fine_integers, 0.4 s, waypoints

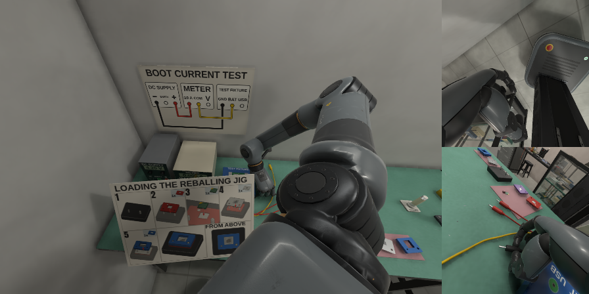R 262 -470 783, -1 -16 -99, -94 34 -5, 0, tips 18 35 106, 25 57 108, 6 44 71, -13 40 63. L 102 225 724, -66 -64 -39, 0 -52 85, 29, tips 17 -15 108, 27 -77 109, 6 -44 75, -13 -40 67. Base. Head -43 45. Camera 110 -56 1446, 52 -49 -70, -68 -73 0
26181,-47036,78320,17391,-24904,1978,0,1758,3471,10643,2488,5698,10775,560,4406,7095,-1316,3997,6271,10211,22493,72425,20135,-4175,-7537,2862,1739,-1522,10833,2673,-7702,10940,560,-4364,7489,-1312,-4043,6658,0,0,0,-7491,7773

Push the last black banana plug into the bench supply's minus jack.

26093,-46989,80841,17394,-24899,1982,0,1850,4065,10458,2483,5068,10533,560,4407,6693,-1321,4099,5768,10194,22515,72414,20135,-4179,-7530,2895,1746,-1493,10856,2672,-7729,10919,560,-4374,7491,-1311,-4031,6664,-8,0,-3,-7472,7771
